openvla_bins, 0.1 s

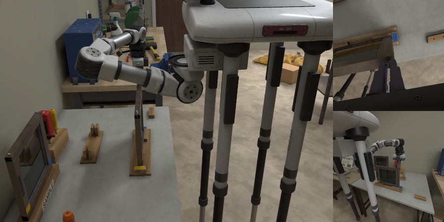R -126 -135 1514, 1 90 44, -5 -44 90, 8. Base. Camera 852, -1 -89 -45

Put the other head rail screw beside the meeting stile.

128 130 129 128 128 128 0 128 128 128
